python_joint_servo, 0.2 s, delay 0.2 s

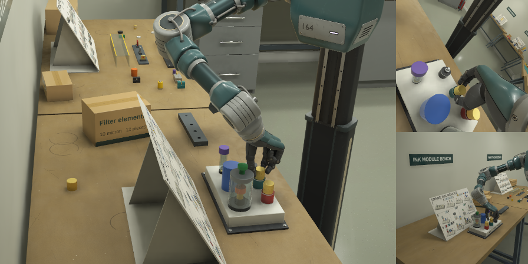R joints 68 21 -99 91 -74 81 75, 359 19 85, 0 1 -100, -99 17 0, 29, tips 15 26 124, 23 69 126, 6 70 125, -10 43 56, -22 42 51. Torso joints 839. Base. Camera 1503 671 803, -72 -54 -43, -61 79 5
arm.servo_j([1.194, 0.374, -1.734, 1.584, -1.289, 1.410, 1.308])
arm.gripper.move(0.029)
arm.move_thumb(0.015, 0.026, 0.124)
arm.move_index(0.023, 0.069, 0.126)
arm.move_middle(0.006, 0.070, 0.125)
arm.move_ring(-0.010, 0.043, 0.056)
arm.move_little(-0.022, 0.042, 0.051)
torso.move(0.839)
base.move(0.000, 0.000, 0.000)

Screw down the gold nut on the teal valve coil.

arm.servo_j([1.279, 0.136, -1.889, 1.560, -1.468, 1.719, 0.686])
arm.gripper.move(0.027)
arm.move_thumb(0.015, 0.025, 0.124)
arm.move_index(0.023, 0.068, 0.126)
arm.move_middle(0.006, 0.068, 0.125)
arm.move_ring(-0.010, 0.041, 0.064)
arm.move_little(-0.021, 0.039, 0.059)
